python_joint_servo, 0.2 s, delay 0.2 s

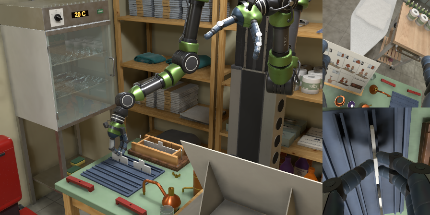R joints 17 4 70 18 -42 149, 502 -331 845, -8 -1 -100, -99 -7 9, 0, tips 0 -9 145, 12 8 146, -12 7 147. L joints 16 12 147 46 -92 113, 548 253 1410, 80 10 -59, 31 -91 28, 126, tips 0 75 145, 12 -74 147, -12 -74 147. Torso joints 832. Base. Camera 1467 817 1626, -69 -63 -36, -67 74 -2
right.servo_j([0.298, 0.075, 1.224, 0.308, -0.739, 2.604])
right.gripper.move(0.000)
right.move_thumb(0.000, -0.009, 0.145)
right.move_index(0.012, 0.008, 0.146)
right.move_middle(-0.012, 0.007, 0.147)
left.servo_j([0.277, 0.217, 2.564, 0.796, -1.598, 1.965])
left.gripper.move(0.126)
left.move_thumb(0.000, 0.075, 0.145)
left.move_index(0.012, -0.074, 0.147)
left.move_middle(-0.012, -0.074, 0.147)
torso.move(0.832)
base.move(0.000, 0.000, 0.000)

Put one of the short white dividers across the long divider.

right.servo_j([0.316, -0.122, 1.580, 0.493, -0.837, 2.298])
right.move_thumb(0.000, 0.006, 0.138)
right.move_index(0.012, -0.002, 0.142)
right.move_middle(-0.012, -0.005, 0.142)
left.servo_j([0.279, 0.216, 2.567, 0.798, -1.600, 1.966])
